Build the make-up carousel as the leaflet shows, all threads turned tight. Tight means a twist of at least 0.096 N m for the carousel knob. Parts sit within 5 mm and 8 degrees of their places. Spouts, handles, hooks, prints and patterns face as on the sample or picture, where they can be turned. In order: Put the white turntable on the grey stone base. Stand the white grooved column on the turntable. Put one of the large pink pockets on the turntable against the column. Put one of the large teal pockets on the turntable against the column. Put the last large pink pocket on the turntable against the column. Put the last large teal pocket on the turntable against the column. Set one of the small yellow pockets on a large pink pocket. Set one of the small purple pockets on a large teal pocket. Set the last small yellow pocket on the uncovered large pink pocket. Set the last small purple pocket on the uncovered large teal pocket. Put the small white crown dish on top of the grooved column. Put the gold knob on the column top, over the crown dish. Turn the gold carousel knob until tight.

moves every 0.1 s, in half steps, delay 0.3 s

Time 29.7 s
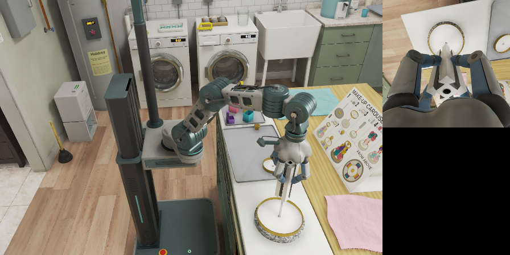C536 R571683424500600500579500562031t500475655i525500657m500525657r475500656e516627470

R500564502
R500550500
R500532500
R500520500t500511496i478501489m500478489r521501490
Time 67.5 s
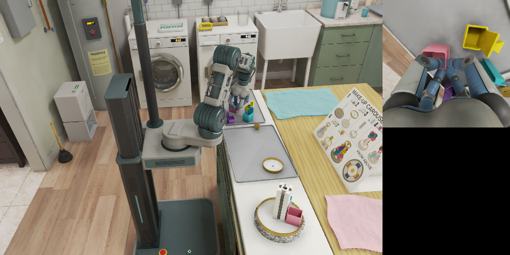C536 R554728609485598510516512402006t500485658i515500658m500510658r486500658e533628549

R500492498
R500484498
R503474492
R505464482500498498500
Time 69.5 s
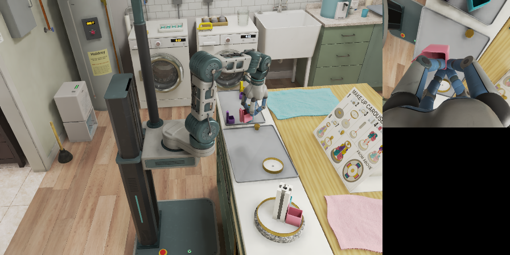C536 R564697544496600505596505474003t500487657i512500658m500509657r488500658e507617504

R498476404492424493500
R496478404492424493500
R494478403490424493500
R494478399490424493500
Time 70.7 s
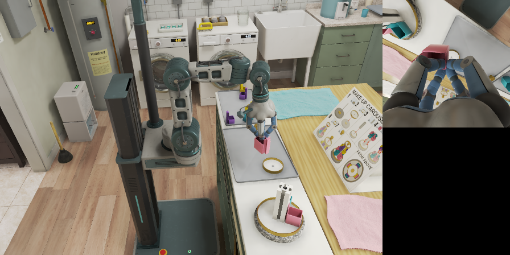C536 R561681479511599496519502598003t500487657i512500657m500509657r488500658e482617490

R485496393492472499500i480498488m499484491r520498488
R490502407494482500500i480498488m499484491r520498488
R496506434496490500500i480498488m499484491r521498488
R503510458i480498488m499484491r521498488
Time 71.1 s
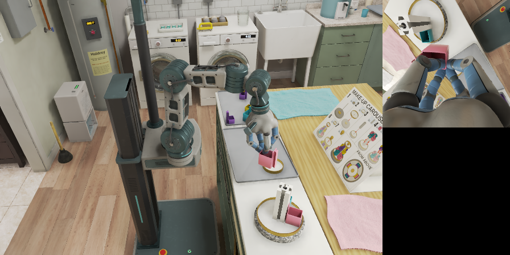C536 R557678454514599493482509598003t500487657i512500657m500509657r488500658e482617487

R506510476498498498500i479498488m499485491r521498488
R507508488i479498488m499485491r521498488
Ri479498487m499485490r521498487
R502502500i479498487m499485490r521498487
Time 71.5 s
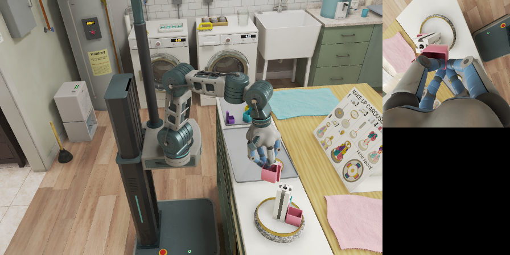C536 R556680439515599492473511596003t500487657i512500657m500509657r488500658e486618482

Rt500511495i479498488m499485491r521498488
Ri479498487m500483489r521498487
Ri479498487r521498487
R502502498502500502500i479498487r521498487
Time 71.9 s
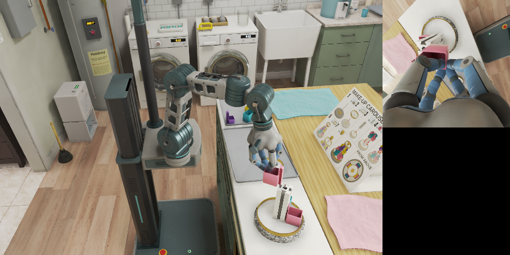C536 R557681437515598492473512596003t500487657i512500657m500509657r488500658e486619481

R504504496504500504500i479498487r521498487
R504506498502500504500i479498487r521498487
R500506500i479498487r521498487
R500508502i479498487r521498487
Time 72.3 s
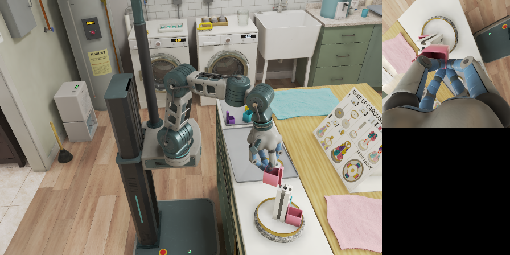C536 R557681437515599492473512596003t500487658i512500657m500509657r488500658e487619481

R500510500i479498487r521498487
R500512500i479498487r521498487
R500516500i479498487r521498487
R500522500500502500500i479498487r521498487
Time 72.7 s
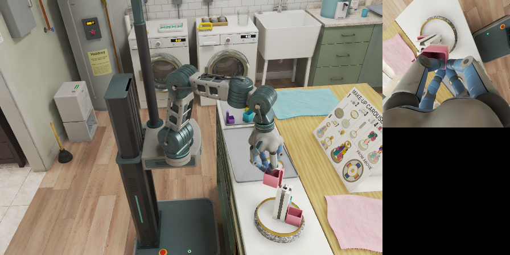C536 R557682437513599493473510596003t500487658i512500657m500509657r488500658e488619480

R502530502500506500500i479498487r521498487
R511540511500522500500i479498487r521498487
R521548517500538500500i479498487r521498487
R527550520500546500500i479498487r521498487
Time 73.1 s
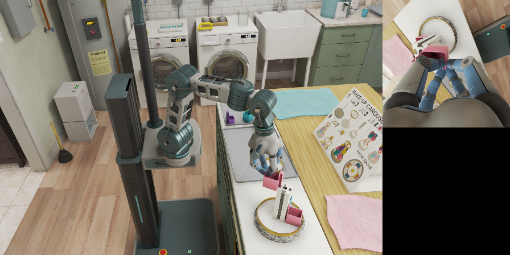C536 R557686437513599493473510596003t500487658i512500657m500509657r488500658e488619480

R529550518500550500500i479498487r521498487
R531548514500552500500i479498487m500483490r521498487
R533546512500550500500i479498487r521498487e540512495
R534544508500550500500i479497487r521497487
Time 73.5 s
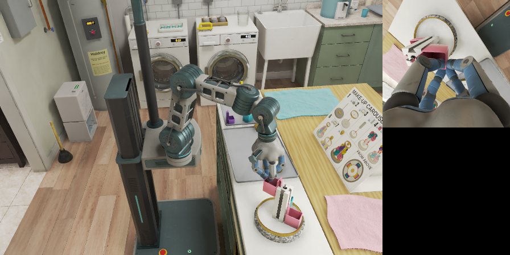C536 R561696440511599491497510599003t500487658i512500657m500509657r489500658e492619481

R532544504500552500500i479498487r521498487
R536542502500554500500i479497487r521497487
R536540498500554500500i479497487r521497487
R534536494498554500500i479497487r521497487
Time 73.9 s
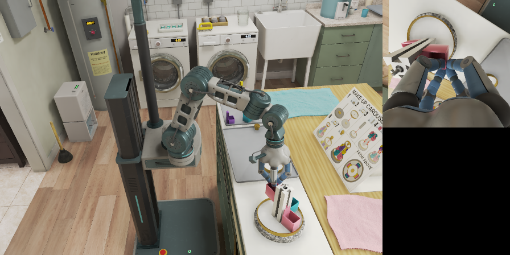C536 R568706442506599488534510593003t500487658i512500657m500509657r489500658e501622480

R535534492498554500500i479497487r521497487
R533530488500554500500i479497487r521497487
R531526484500552498500i479497487r521497487
R527518484500548498500i479497487r521497487
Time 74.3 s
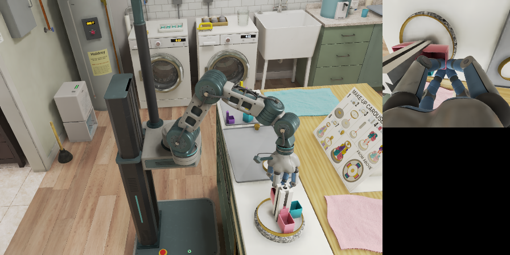C536 R575715442501599486568510572003t500487658i512500657m500509657r489500658e514625479

R521512485498540500500i479497487r521497487
R515508489498528500500i479497487r521497487
R508504493500516500500t500508496i484498491m500487493r516498491
Rt500503499i494499497m500495498r506499497
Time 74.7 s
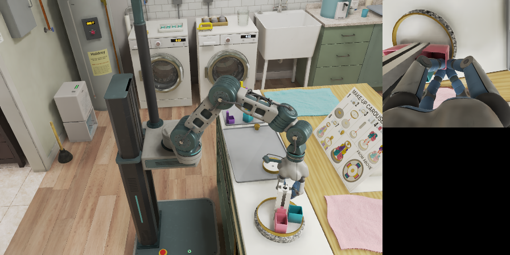C536 R582720439495599487591510541003t500487658i512500657m500509657r489500658e525631477

Rt500499500i501500500m500501500r499500500
Rt500497500i503500500m500503500r497500500
R500500500t500495499i505500499m500505499r495500499
Rt500492499i508500499m500509499r492500499
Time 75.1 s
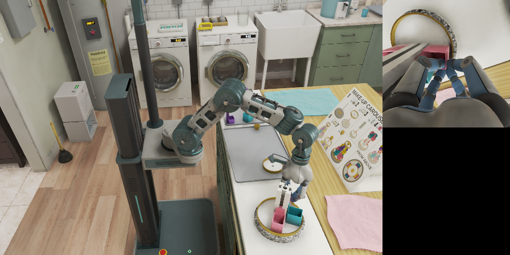C536 R584722437493599487596510527004t500487658i512500658m500510657r488500658e529633476

Ri506500500m500508500r494500500
Rt500498500
Ri501500500
hold
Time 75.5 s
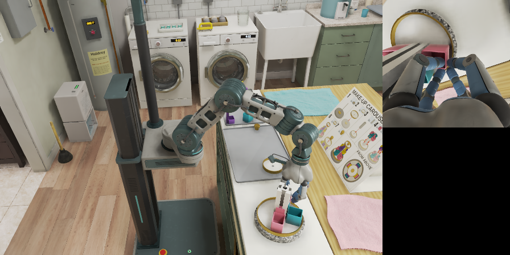C536 R584721437493599487596510527015t500481657i517500657m500515657r483500657e529633476

hold
R500492500
R500482502
R500472506
R499468516
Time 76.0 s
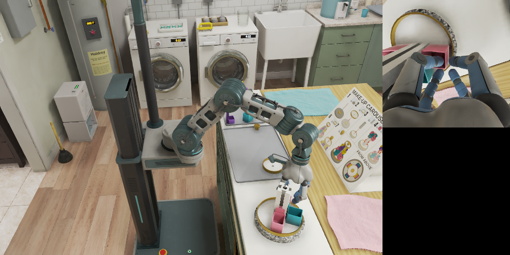C536 R584721437493599487596510528022t500479657i521500657m500520657r480500658e529633476

R495464540500498500500
R492464568502494500500e468478528
R488468593504488500500
R485476609504484500500
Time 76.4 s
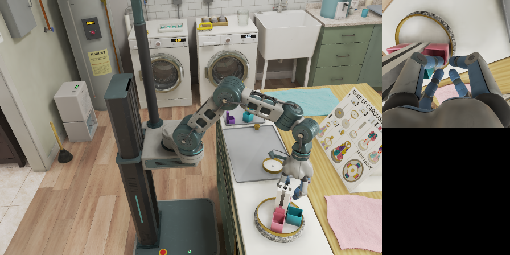C536 R584716439493599487596510528022t500479657i521500657m500520657r479500658e527631478

R486482619506478498500
R486486625508470499500
R484490623510466499500
R486494625510462499500
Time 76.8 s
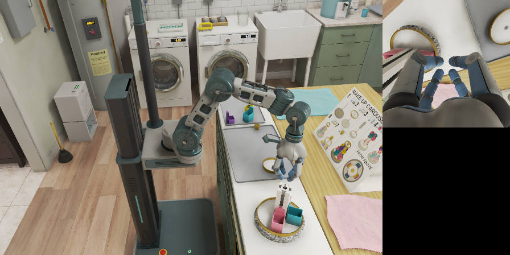C536 R581710457495599488593509535022t500479657i521500657m500520657r479500658e519625485

R486498625510458499500
R484498625510456497500
R484500625510456497500
R486502625510456495500
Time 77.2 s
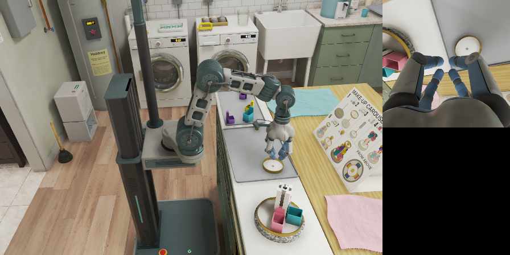C536 R578707484499600493582505557022t500479657i521500657m500520657r479500658e511620493

R486504623510454495500
R484504623508454495500
R486506625507456492500
R486508625507458492500
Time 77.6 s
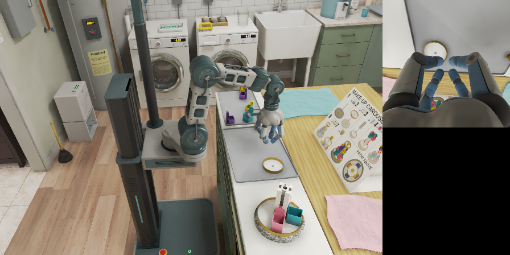C536 R575707514504600500556498583022t500479657i521500657m500520657r479500658e506618498

R484508625507462492500
R486510625507464492500
R486512625505468492500
R486514623502474494500
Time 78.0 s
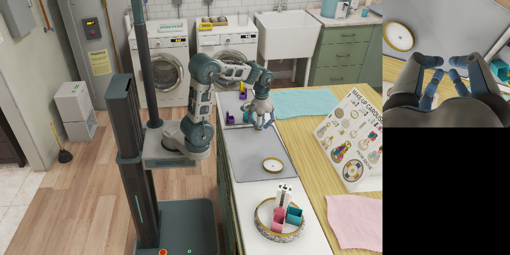C536 R572709538508600505530492595022t500479657i521500657m500520657r479500658e507618503

R484518617502482494500e533512554
R487520603502488496500e525514554
R489518575502492498500e519514543
R495516548
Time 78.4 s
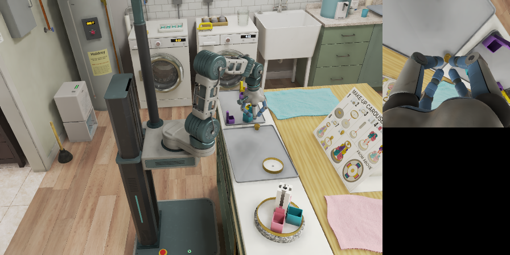C536 R569711565511599510506489599022t500479657i521500657m500520657r479500658e513619513

R498514526
R499510512
hold
R500502500
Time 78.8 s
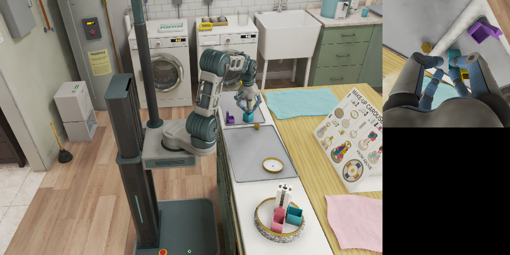C536 R567715582512599511499489599022t500479657i521500657m500520657r479500658e518622523

hold
hold
R500508498
R500518498
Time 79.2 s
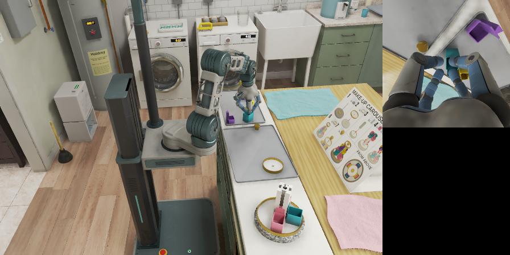C536 R566717584512599512499488599022t500479657i521500657m500520657r479500658e519622524

R500532500
R500540500
R500540500
R500532500t500505500i496500500m500495500r505500500
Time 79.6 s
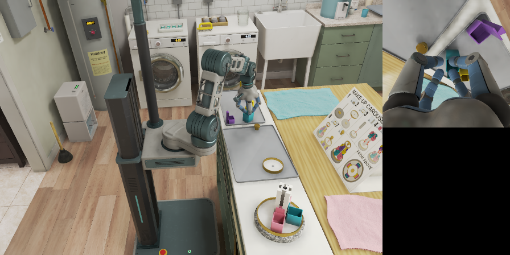C536 R567719584512599512499488599022t500479657i521500657m500520657r479500658e520622525

R500522500
R500512500t500505500i496500500m500495500r506500500
R500506500t500505500i495500500m500495500r506500500
Rt500505500m500495500r506500500
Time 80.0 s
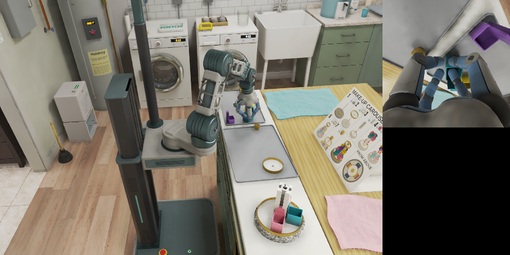C536 R567727584512599512499488599018t500482657i519500657m500518657r481500658e522624527

Rt500505500i495500500m500497500r503500500
Rt500505500i501500500m500501500r500500499
Rt500505500
Rt500503498i494500497m500494497r507500497
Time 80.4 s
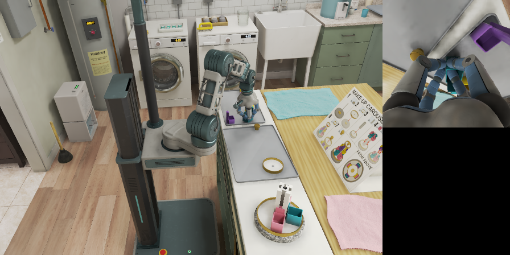C536 R567728584512599512499488599007t500488658i515500658m500514658r487500659e522625528

R500500500t500506496i487500494m500485493r514500494
Rt500510494i481500491m500479489r520500490
R500498500t500511493i482500490m500480489r520500489
R500492500
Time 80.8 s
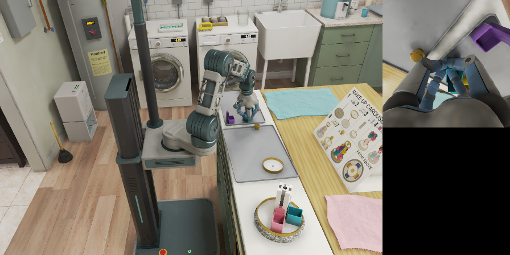C536 R567728584512599512499488599005t500490658i514500657m500514658r487500658e522625528

R500482498
R503472492
R505462480
R509452454500504500500
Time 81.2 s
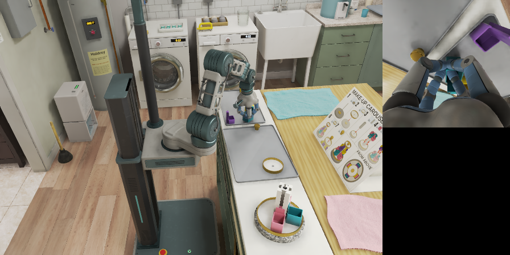C536 R566727584512599512499488599003t500491657i512500657m500513658r489500658e522624528

R511446427500508500500
R512444405500512502500
R513446391500516502500
R509450384500520502500
